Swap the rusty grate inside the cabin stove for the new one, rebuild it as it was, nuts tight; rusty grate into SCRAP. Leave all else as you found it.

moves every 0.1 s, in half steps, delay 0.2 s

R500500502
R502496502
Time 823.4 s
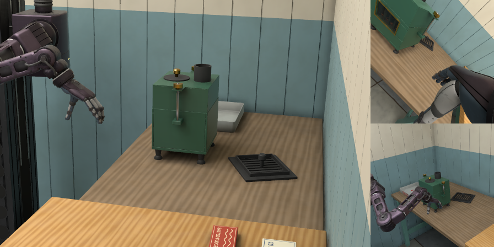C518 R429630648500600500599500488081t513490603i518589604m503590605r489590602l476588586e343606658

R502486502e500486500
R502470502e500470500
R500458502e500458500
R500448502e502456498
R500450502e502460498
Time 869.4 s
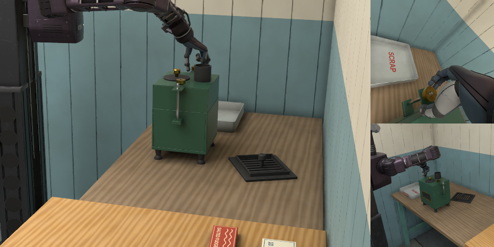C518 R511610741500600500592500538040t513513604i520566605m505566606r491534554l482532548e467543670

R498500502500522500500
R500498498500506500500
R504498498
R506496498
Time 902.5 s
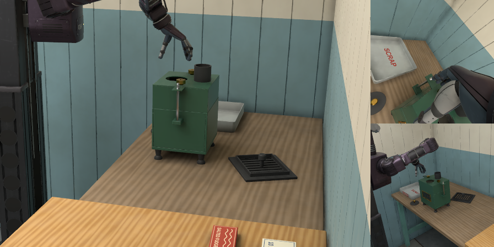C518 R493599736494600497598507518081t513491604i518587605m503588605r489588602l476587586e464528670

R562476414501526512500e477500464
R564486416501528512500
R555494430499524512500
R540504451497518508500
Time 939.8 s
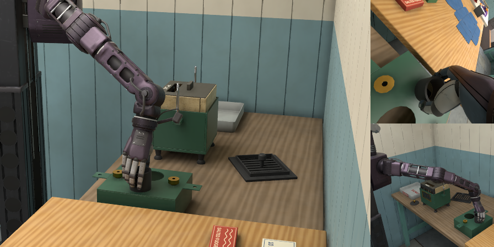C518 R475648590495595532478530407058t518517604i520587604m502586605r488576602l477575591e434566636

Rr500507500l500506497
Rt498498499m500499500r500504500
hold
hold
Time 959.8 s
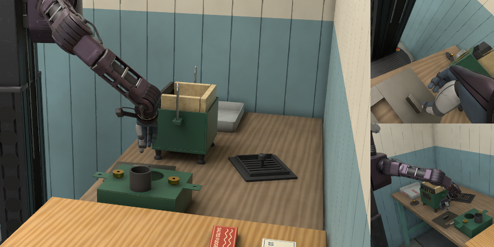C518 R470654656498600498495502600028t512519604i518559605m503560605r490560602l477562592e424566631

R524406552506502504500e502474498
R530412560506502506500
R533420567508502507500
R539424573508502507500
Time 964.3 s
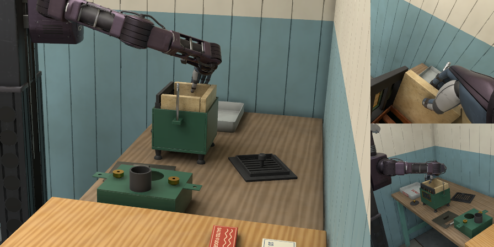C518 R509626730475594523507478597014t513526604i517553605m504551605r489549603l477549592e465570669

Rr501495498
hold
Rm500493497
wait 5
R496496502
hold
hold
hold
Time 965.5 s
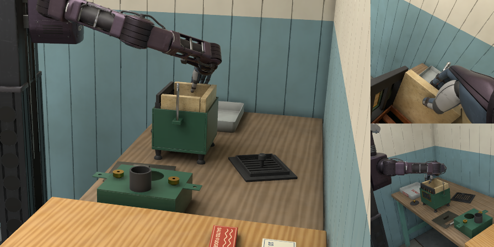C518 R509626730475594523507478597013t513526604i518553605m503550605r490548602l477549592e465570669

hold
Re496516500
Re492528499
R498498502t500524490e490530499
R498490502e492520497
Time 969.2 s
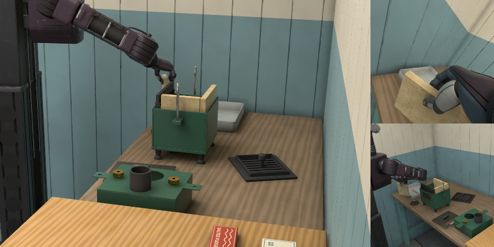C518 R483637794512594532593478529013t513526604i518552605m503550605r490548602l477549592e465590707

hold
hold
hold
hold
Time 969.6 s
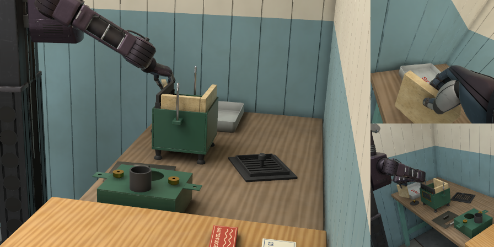C518 R483641795513594531594478527013t513526604i518552605m503550605r490548602l477549592e464592708

hold
R498496498
hold
hold
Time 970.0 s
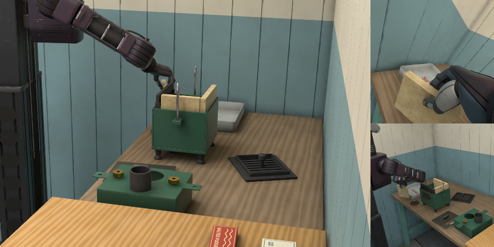C518 R483641795513594531594478527013t513526604i518552605m503550605r490548602l477549592e464592708

hold
R500512500504500504500
R502528500505500508500
R502534500503502508500
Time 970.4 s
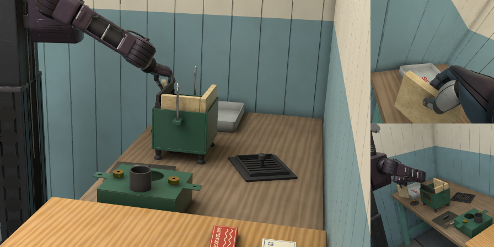C518 R483641794513594531594478527013t513526604i518552605m503550605r490548602l477549592e464592708

R502526500502502506500e496508502
R500520500e498506502
R498514500e498504502
R498506500
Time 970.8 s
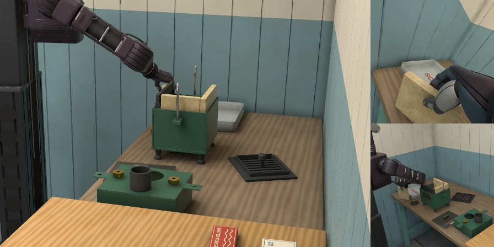C518 R483646795509594533595482526013t513526604i518552605m503550605r490548602l477549592e462595707

hold
R498502502
hold
hold
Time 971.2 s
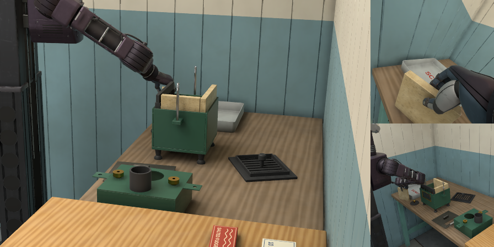C518 R483649795508594533595483525013t513526604i518552605m503550605r490548602l477549592e462596708

R498498500
hold
R500498500
hold
R498496500
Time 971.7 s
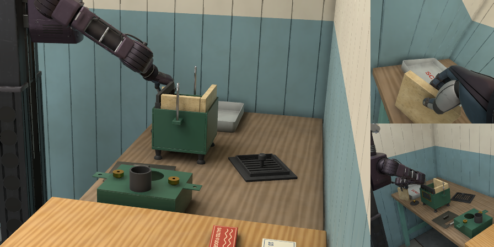C518 R483649795508594533595483526013t513526604i518552605m503550605r490548602l477549592e462596708

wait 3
R498500502t501517494i500491497m501496499r500497499
Rt500505499i500497500m500499500r500499500
Rt500499500i500501500m500501500r500501500l500501500
Rt500497500i500503500m500503500r500504500l500504500
Rt500495500i500506500m500507500r500506500l500507500
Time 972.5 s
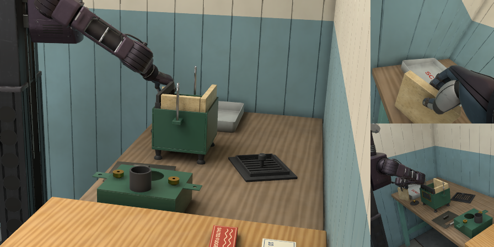C518 R483649794508594533595483525014t513525604i518553605m503550605r490548602l477549592e461596708

Rt500493500i500509500m500509500r500511500l500512500
Rt500495500r500510500l500510500
Rt500498500i500502500
R500500500i500499500
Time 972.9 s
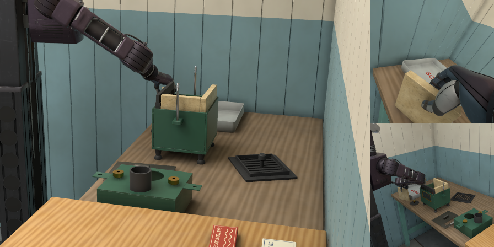C518 R483649795508594533595483526026t513520604i518559605m503557605r490555602l477556592e461596708

hold
R500496500
R500484500
R500472502
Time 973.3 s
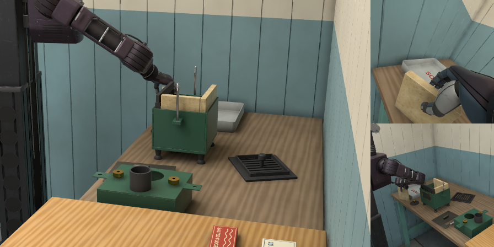C518 R483649795508594533595483526031t513518604i518561605m503561605r490561602l477563592e461596708

R498464502
R498466502
R500480500
hold
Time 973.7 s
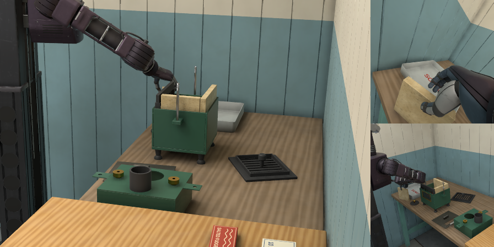C518 R483644795508594534595483525031t513518604i518561605m503561605r490561602l477563592e463594707

hold
hold
hold
hold
R498500502
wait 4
Re490516495
Re481530491
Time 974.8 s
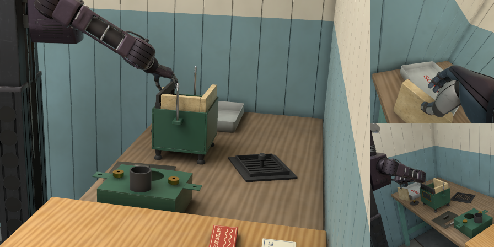C518 R483642795508594533595483525031t513518604i518561605m503561605r490561602l477563592e463593707

R500490494500498500500e481528483
R501472484500494500500e496508474
R505460462500486500500e512482447
R509452432498478500500e522458415
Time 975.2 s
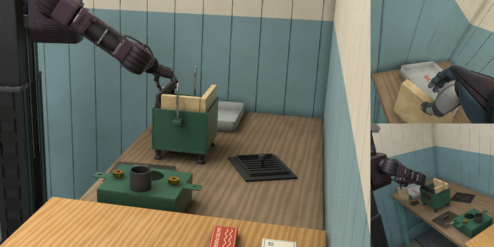C518 R483641794508594533595483526031t513518604i518561605m503561605r490561602l477563592e461597705

R510452413496472502500e522442395
R511450403496470502500e516430387
R511450403496468502500
R511448403496468502500
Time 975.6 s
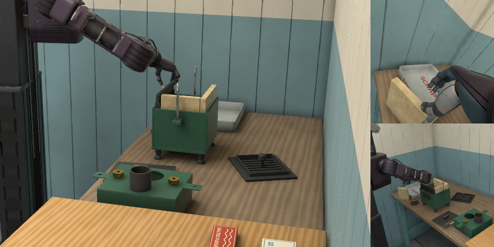C518 R485632782503594533591484539031t513518604i518561605m503561605r490561602l477563592e464590690

R511448405496468502500
R513450403496468502500e481398406
R513454403496466502500
R513456399494466504500
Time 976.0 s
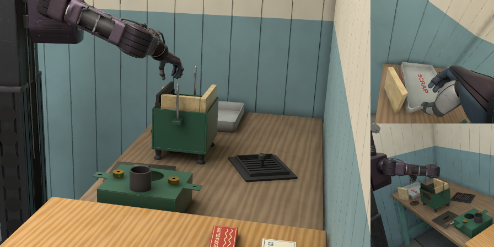C518 R487622762495595530580485558031t513518604i518561605m503561605r490561602l477563592e463574668

R513464403494468504500
R517468407496472502500
R516474411496472500500e455484451
R517478407496468502500
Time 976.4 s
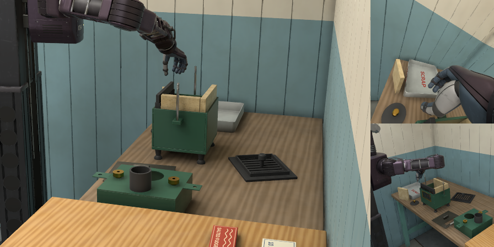C518 R489614744488596526567488574031t513518604i518561605m503561605r490561602l477563592e458552654

R513484397496464504500
R516486395496462502500
R516490395496460500500
R515492397496460502500e489504491
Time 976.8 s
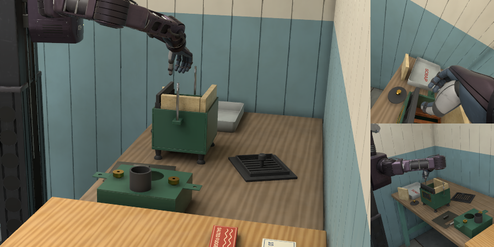C518 R493609722482596519548491588031t513518604i518561605m503561605r490561602l477563592e449553644

R515496397494462502500e500498500
R517502401494466502500e508496507
R514512415494470502500
R508526448496480500500
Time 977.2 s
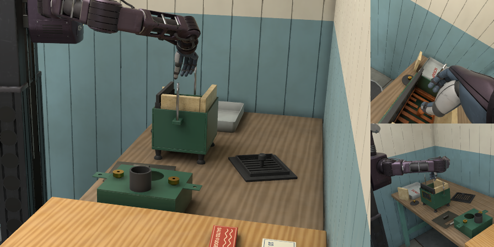C518 R496608702478597513526493596031t513518604i518561605m503561605r490561602l477563592e446555642

R504534478496490500500
R500524496
hold
hold
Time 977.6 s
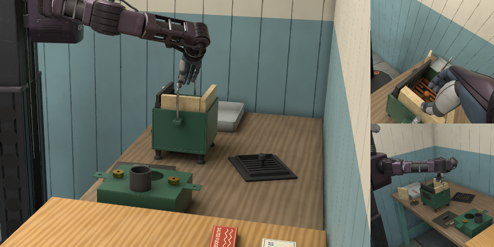C518 R498612687476597507508495600031t513518604i518561605m503561605r490561602l477563592e448557644

hold
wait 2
R498496504
hold
hold
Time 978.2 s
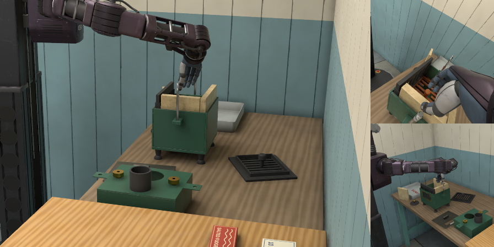C518 R498613687476597506508496600031t513518604i518561605m503561605r490561602l477563592e448557644

hold
R498516502
R498534502
R498544502
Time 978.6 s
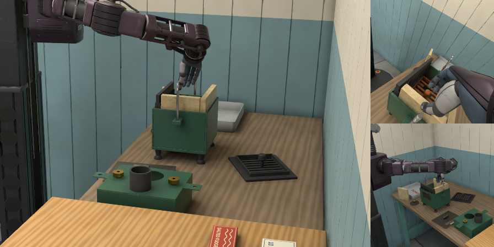C518 R498613687476597506508496600031t513518604i518561605m503561605r490561602l477563592e448557644

R498542502
R498540502
R498534502
R498520502
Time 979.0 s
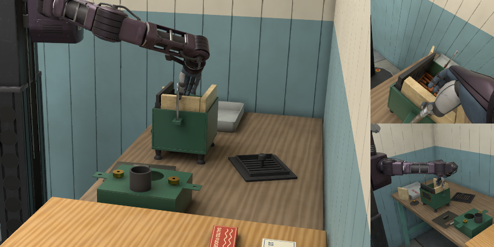C518 R498621687475597506508496600031t513518604i518561605m503561605r490561602l477563592e449561645

R498506502
hold
Rt500505500i500495500m500495500r500495500l500497500
hold
Rt500505500i500495500m500495500r500495500l500496500
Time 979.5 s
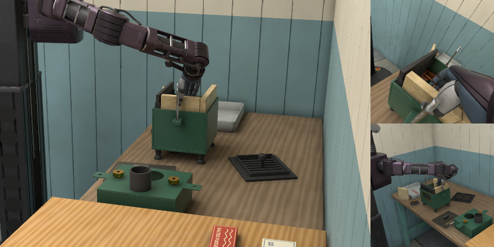C518 R498625687476597506508496600031t513518604i518561605m503561605r490561602l477563592e449564646

Rt500504500i500495500m500495500r500495500l500495500
Rt500504500i500495500m500495500r500495500l500495500
Rt500504500i500495500m500495500r500495500l500494499
Rt500499500i500500499m500495500r500495500l500494499
